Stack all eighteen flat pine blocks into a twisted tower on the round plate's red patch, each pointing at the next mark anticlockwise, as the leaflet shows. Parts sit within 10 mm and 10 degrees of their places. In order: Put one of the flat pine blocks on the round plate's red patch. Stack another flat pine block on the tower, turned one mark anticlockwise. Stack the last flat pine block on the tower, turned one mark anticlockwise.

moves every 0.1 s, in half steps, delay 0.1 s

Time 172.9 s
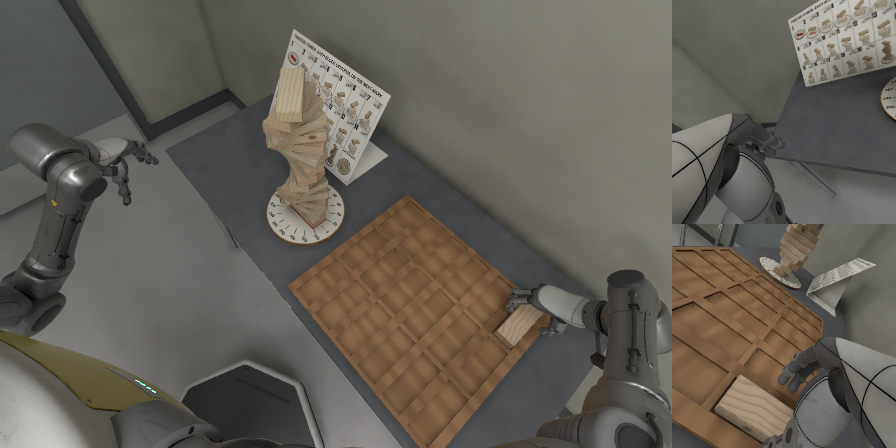C559 R612704306500600500435500576062t512512634i526590635m507590635r489543571e570615241 L382661374500600499489499401104t509510633i525388635m506387635r489387631e340671301

R496534500t501505500i500494500m500494500
R496532500t501508500i500491500m500491500
R496522500t501505500i500495500m500495500
R496512498t501504500i500495500m500495500
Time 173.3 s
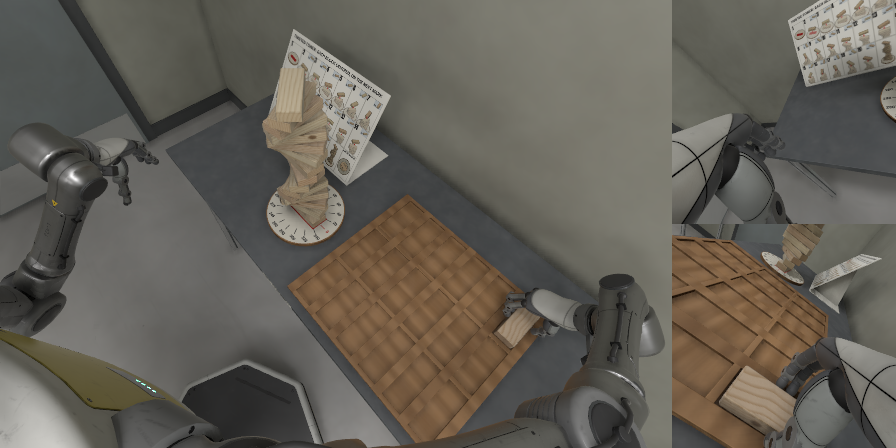C559 R612711307499600500435500576048t513518634i526582635m507582635r489543571e567620248 L382661374500600499489499401104t509510633i525388635m506387635r489387631e340671301

R498504496t500506499m500497499
R498494498t501518497i499491499m499491498r500500497
R498472498t502529492i498486497m499486495e511480483
R494446502t502529493m499486496r500500497e522462463
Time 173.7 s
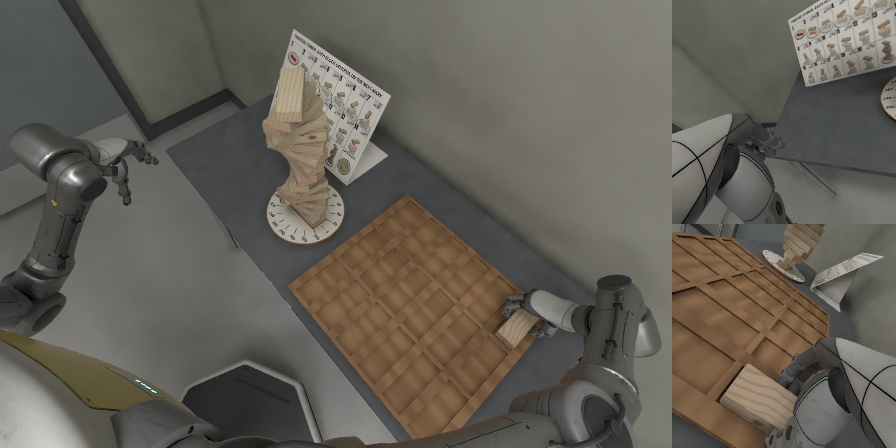C559 R612710307500600499435500576045t514520634i526581635m507581635r489543569e568619246 L382661374500600499489499401104t509510633i525388635m506387635r489387631e340671301

R481416511502494500500t502528493i499485497m500485496r500500497e527448452
R465398524502486500500t502525494i499486497m500486496r500500497e524442460
R456390531500482500500t501523495i499487498m500488497r500500497e520440475
R450392533500480502500t501520496i499489498m499489497r500501497e515444487
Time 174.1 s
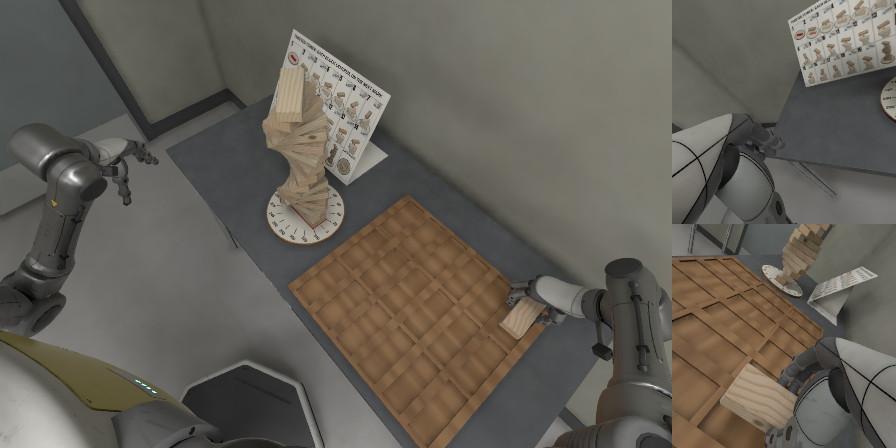C559 R606691311501600500429501570044t514520634i526580635m507581635r489543565e573606237 L382661374500600499490499401104t509510633i525388635m506387635r489387631e340671301

R446396533500480502500t501518497i499490499m499490498r500501497
R442400534500480502500t501517497i499491499m499491498r500501497
R438400534500480502500t501516497i499492499
R436402534500480502500t500515497m500492498r500501498
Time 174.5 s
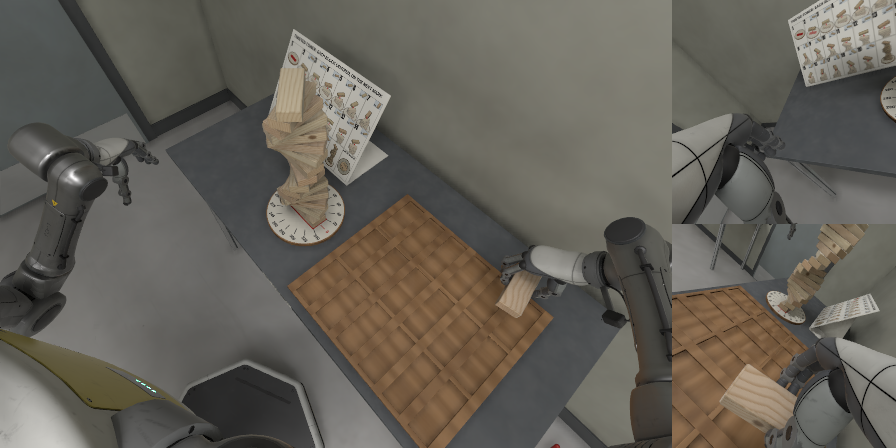C559 R595671318500600500419500559045t513519634i526580636m507581635r489545562e575596234 L382661374500600499489499401104t509510633i525388635m506387635r489387631e340671301

R434402536500480502500t500514497i499493498m500493498
R432406538500480502500t500514498r500502499e501464520
R430408538500480502500t500516498
R428408537500480502500t501519497i499491499m500491498
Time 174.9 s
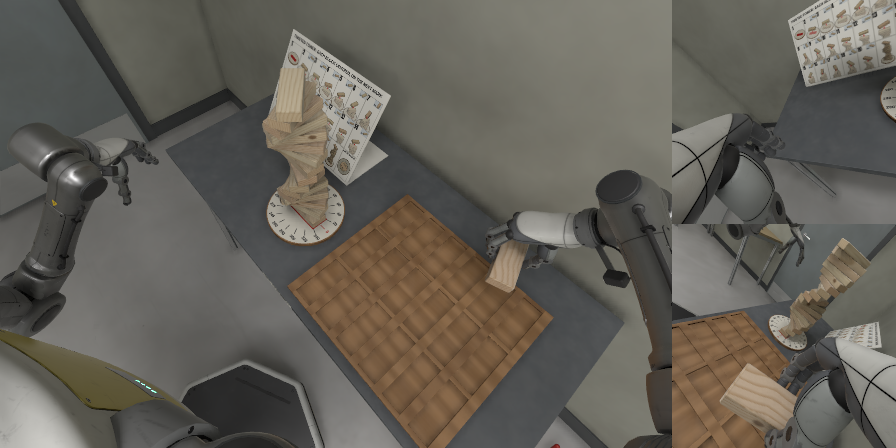C559 R582652326500600500412500547045t513519634i526580635m507580635r489547560e576588237 L382661374500600499489499401104t509510633i525388635m506387635r489387631e340671301

R426412539500480500500t501521496i499490499m500490498
R426414541500480500500t501520496
R422416541500480502500t500519496i499491498m499491497
R420418541500480502500t500517497
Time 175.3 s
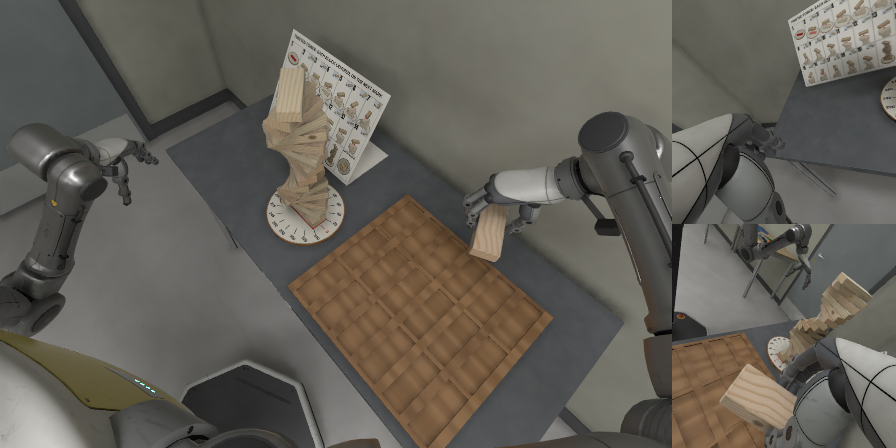C559 R566634334500600500406500534045t513519634i526580636m507580636r489547560e576584244 L382661374500600499489499401104t509510633i525388635m506387635r489387631e340671301

R420422541500480500500t500516497i499492498m500492497e492482559
R419426543500480500500t500517497m500492498e488480567
R417428543500480502500t500518497e480480571
R413430546500480502500t500519496
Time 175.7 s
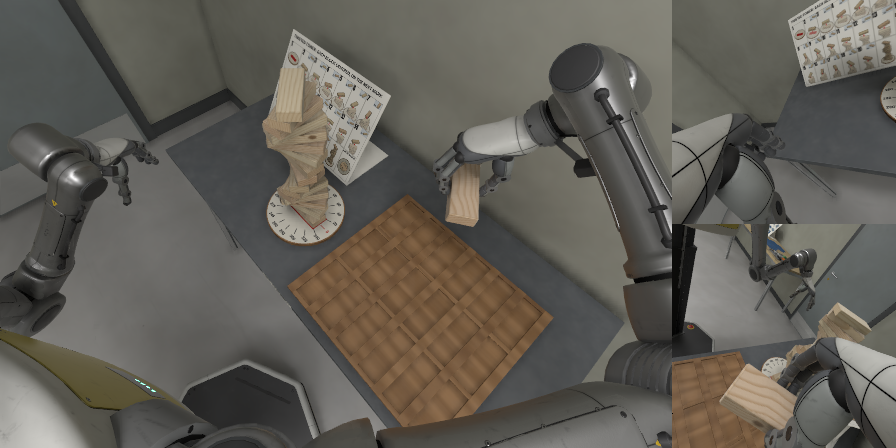C559 R550619344500600500402500520045t513519634i525580635m507580635r489547560e573580257 L382661374500600499490499401104t509510633i525388635m506387635r489387631e340671301

R413434546500482500500t500519497i499491499m500491498
R411436548500480500500t500519497
R409440548500480500500t500519497
R407446550502480502500t500518497
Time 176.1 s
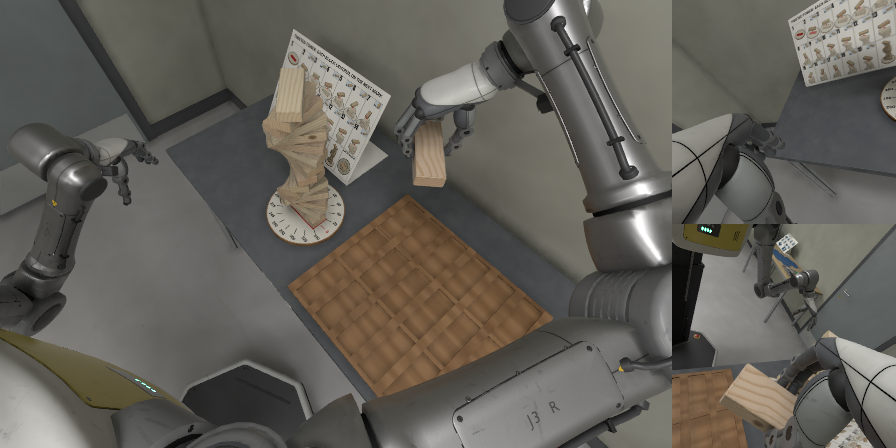C559 R532606354500600499400500505045t513519634i525580636m507580635r489547560e567577274 L382661374500600499490499401104t509510633i525388635m506387635r489387631e340671301

R405452552502480502500t500516497i500492499m499492498e449482589
R405456552500480500500t500515497e441476590
R403462554500482500500t499515498i499493499m499493498e435480586
R401468554502482500500t499514498m500493498e429482585
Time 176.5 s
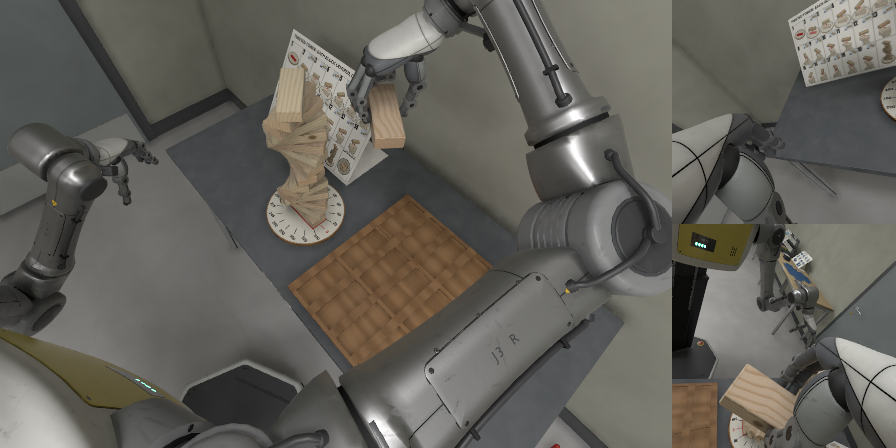C559 R512597366500600499400500491045t513519634i526580636m507580635r489547560e556572292 L382661374500600499489499401104t509510633i525388635m506387635r489387631e340671301

R401478556502480500500t499514498e419482587
R401484558502480500500t499515497
R401492558502480500500t499515497
R405502556502482500500t499515497
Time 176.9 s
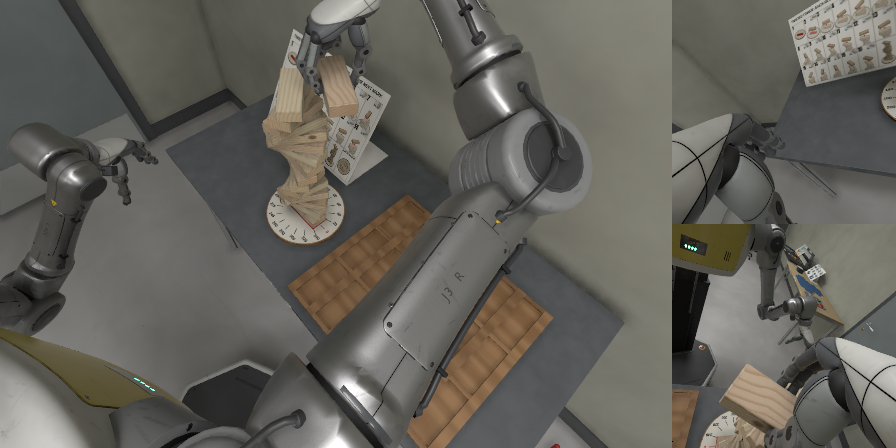C559 R492594379500600499403499477045t513519634i525580636m507580635r489547560e538569309 L382661374500600499489499401104t509510633i525388635m506387635r489387631e340671301

R415508551502484500500t499516497m500492498
R430512542502486500500t499517497i500492498
R452512529502490500500t499517497
R471508516t499517497m499492498
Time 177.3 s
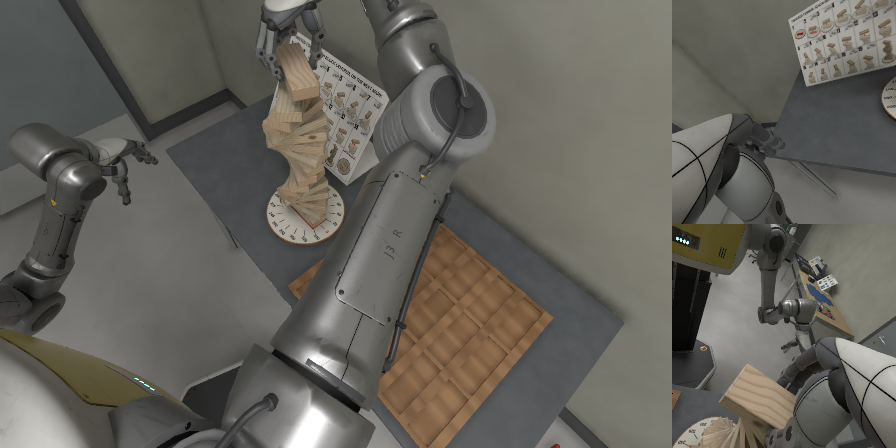C559 R476596389500600499406499467045t513519634i526580635m508580635r489547560e520568320 L382661375500600499489499401104t509510633i525388635m506387635r489387631e340671301

R490504507502498500500t500518497i499492499m499491498
Rt500519497
R502498496t500519497i499491499
Rt500518497
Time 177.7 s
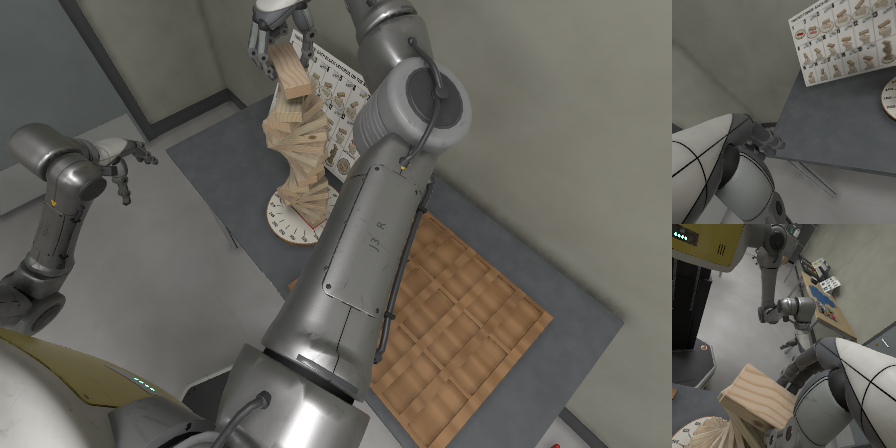C559 R475597390500600500406500466045t513519634i526580636m507580636r489547560e518568321 L382661374501600499489499401104t509510633i525388635m506387635r489387631e340671301

Rt499517497i499492499
Rt499515498m500492498
R502508494t499515498i499493499e500500500
R502520494t499514498m500493498
R502526494t499514498
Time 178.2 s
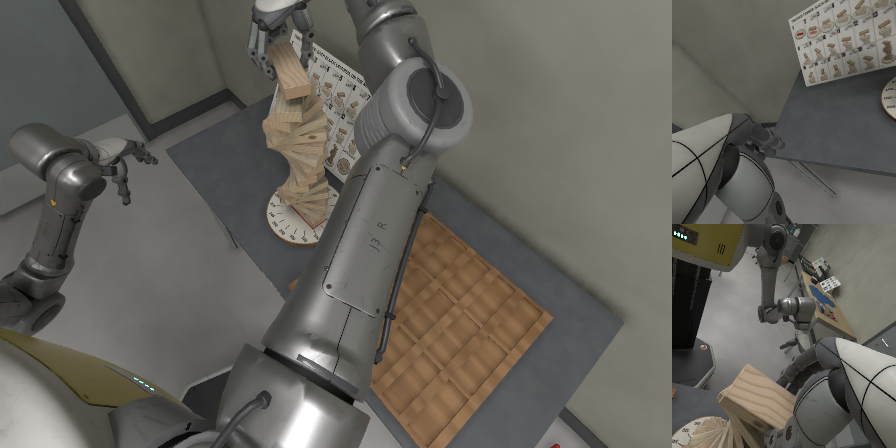C559 R475598390500600500406500466045t513519634i526580636m507580636r489547560e519568321 L382661374501600499489499401104t509510633i525388635m506387635r489387631e340671301

R502524496t499512498i499494499m499494498
R502518496t500506499i500497499m500497499
R500510496t500499500i500501500m501500500
Rm500501500
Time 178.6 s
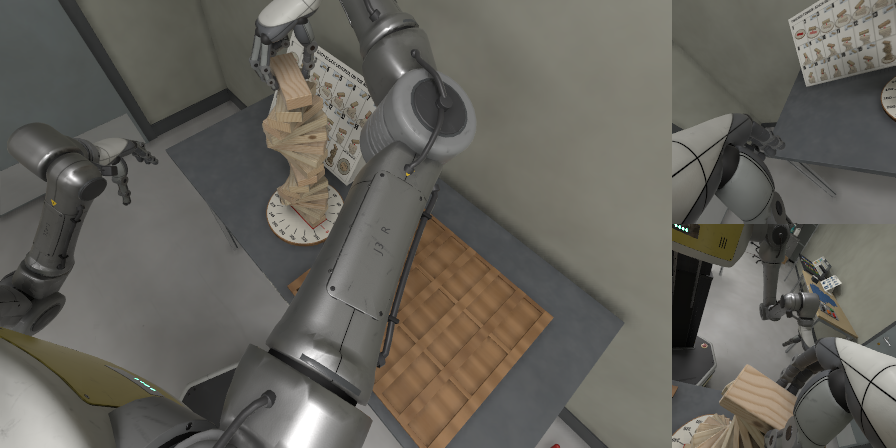C559 R475603390500600500406500466046t513518634i526580635m507580635r489547560e520571321 L382661375501600499489499401104t509510633i525388635m506387635r489387631e340671301

Ri500501500m500501500
R502498494t500499500i500501500m500501500
Ri500502500m500502500
Rt499495500i500506500m500506500r500499502
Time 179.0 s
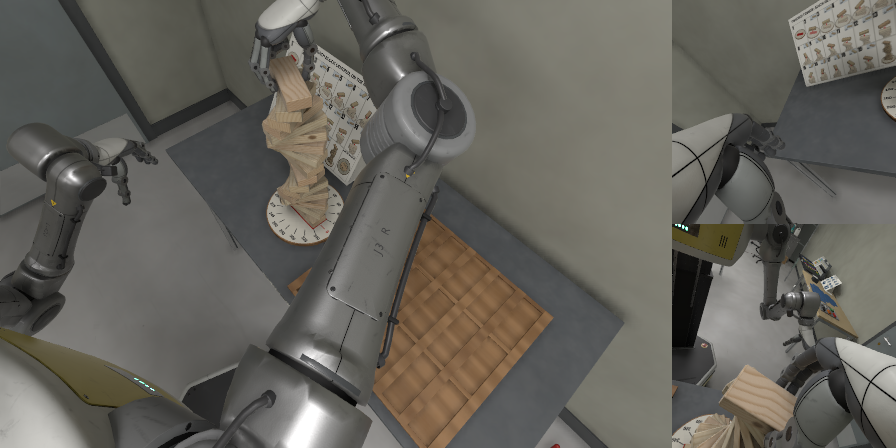C559 R475604390500600500406500466050t513516634i526582636m508582636r489547560e520571321 L382661374501600499489499401104t509510633i525388635m506387635r489387631e340671301

Rt499494500i500508500m499508500r500498505
Rt499496500r500499506
Rr500499506
Rr500499505
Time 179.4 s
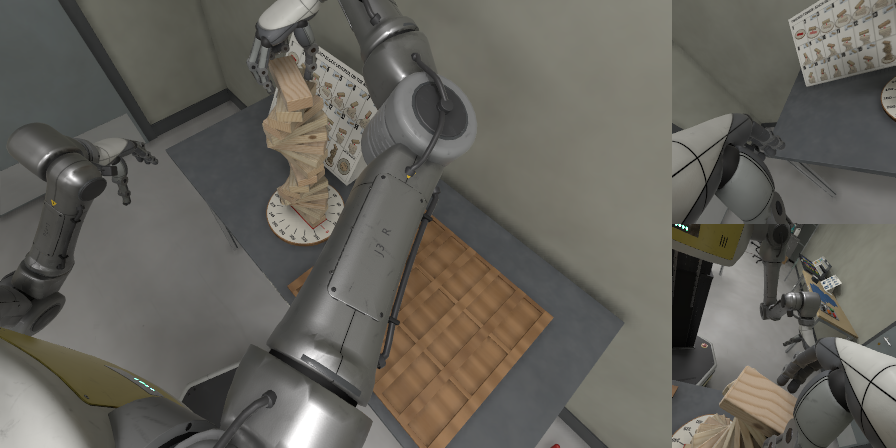C559 R475604390500600500406500466062t512511634i526590636m507590636r489545566e520571321 L382661374501600499489499401104t509510633i525388635m506387635r489387631e340671301

R502492496t500501500r500498504
R502474496r500499503
R505454488
R518442467
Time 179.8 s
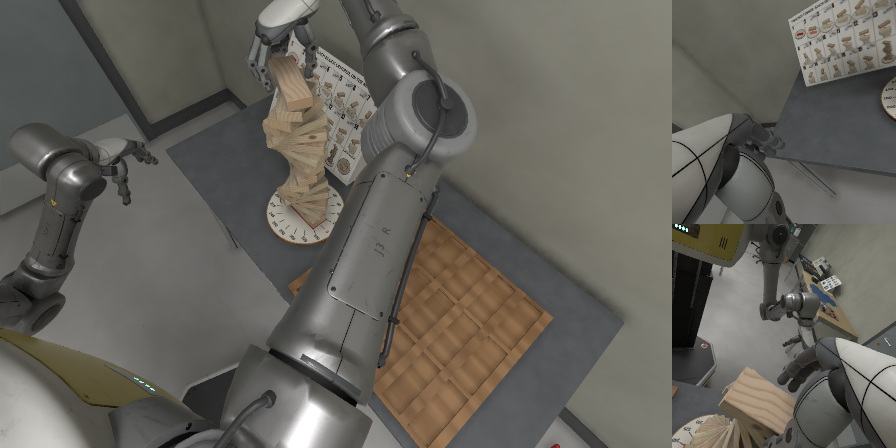C559 R475600390500600500406500466062t512512634i526590636m507590636r489543571e520569321 L382661375501600499489499401104t509510633i525388635m506387635r489387631e340671301

R532444442e556480468
R547462421
R555482410
R554496406
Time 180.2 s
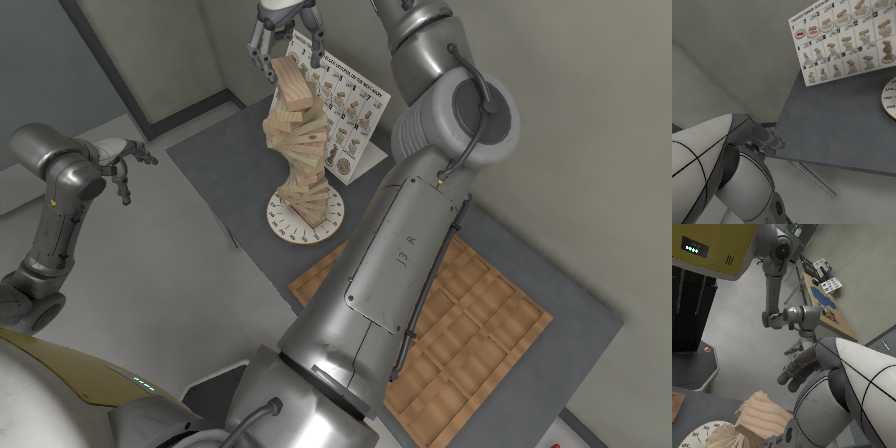C559 R482591377500600501406501466062t512512634i526590636m507590636r489544571e536568311 L382661374501600499489499401104t509510633i525388635m506387635r489387631e340671301

R552502407
R552502407e576516431
R550504409e570508430
R547504417
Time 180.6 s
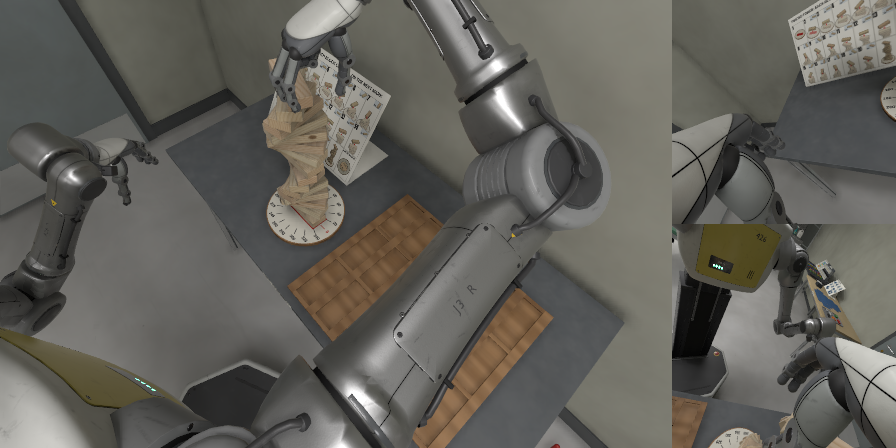C559 R492591359500600501406501466062t512512634i526590636m507590636r489544571e553571296 L382661374501600499489499401104t509510633i525388635m506387635r489387631e340671301

R538504432
R527504450
R516502471
R505500486
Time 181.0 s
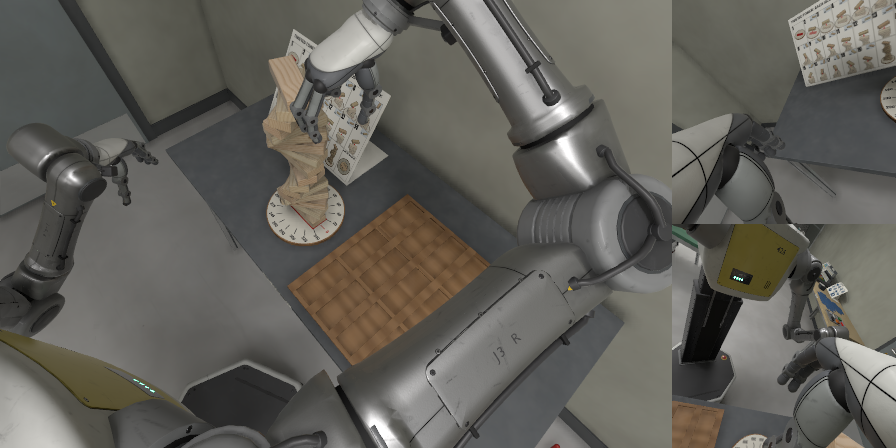C559 R500592346500600501406500466062t512512634i526590636m507590636r489544571e560572286 L382661374501600499489499401104t509510633i525388635m506387635r489387631e340671301

hold
hold
hold
hold
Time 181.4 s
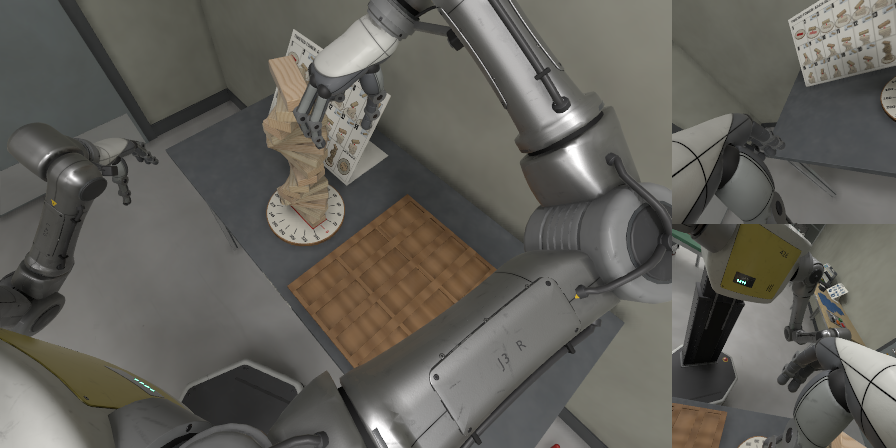C559 R500592345500600500406500466062t512512634i526590636m507590636r489544571e560572286 L382661374500600499489499401104t509510633i525388635m506387635r489387631e340671301

R500500498
hold
hold
hold
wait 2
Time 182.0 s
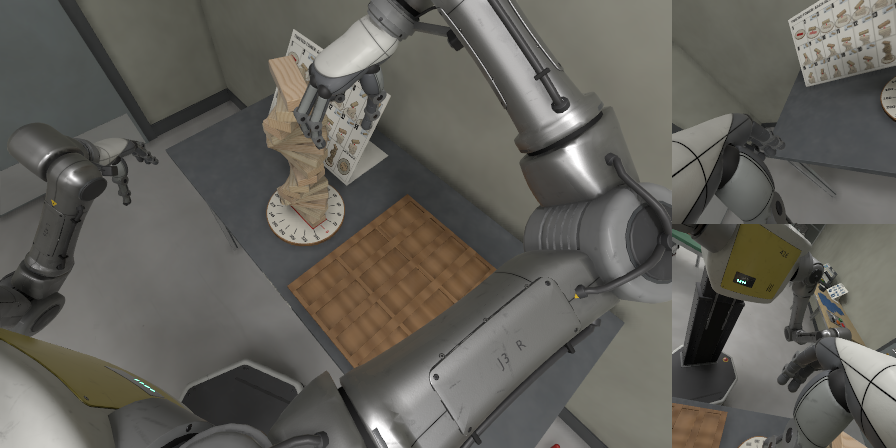C559 R500592345500600500406500466062t512512634i526590636m507590636r489544571e560572286 L382661374500600499489499401104t509510633i525388635m506387635r489387631e340671301

hold
hold
hold
hold
